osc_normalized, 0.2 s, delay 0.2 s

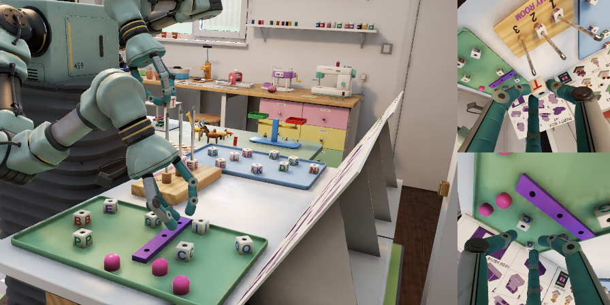R 609 -349 77, 49 9 -87, -17 99 1, 33, tips 0 -39 147, 15 8 146, -15 9 147. L 436 -135 244, 50 -1 -87, 2 100 0, 21, tips 0 31 148, 11 -6 148, -9 -6 148. Base. Camera 959 -946 395, -38 88 -28, 91 41 5

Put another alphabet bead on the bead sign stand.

[-0.003, -0.002, -0.001, 0.000, 0.000, 0.000, 0.54, 0.000, 0.000, 0.000, 0.000, 0.000, 0.000, 0.000, 0.000, 0.000, 0.000, 0.000, 0.000, 0.000, 0.000, 0.000, 0.92, 0.000, 0.000, 0.000, 0.000, 0.000, 0.000, 0.000, 0.000, 0.000, 0.000, 0.000, 0.000]
